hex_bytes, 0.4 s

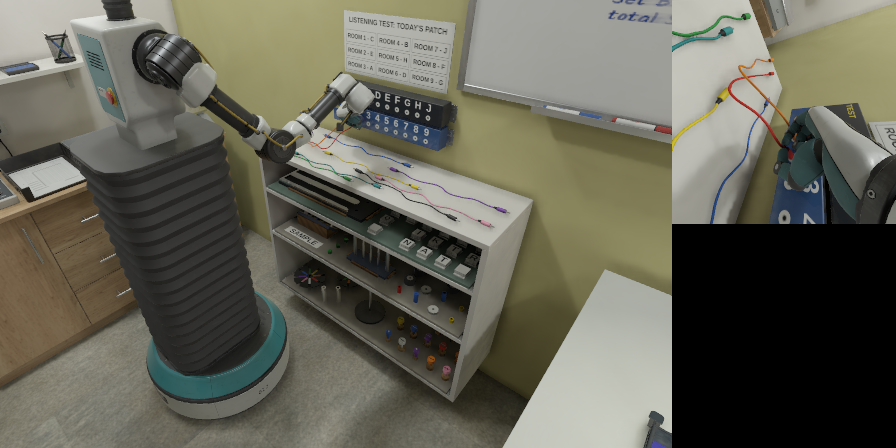R 47 593 1432, 35 80 48, -71 -11 69, 0, tips 18 35 105, 19 55 107, 7 43 73, -10 41 66, -21 39 59. Base. Camera 1549, -2 58 81, 100 3 0

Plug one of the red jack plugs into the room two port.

7C0809821800800800FFF8058248057FE7E78017F57FF8078017FB7FA7FF7FB7FF800800800
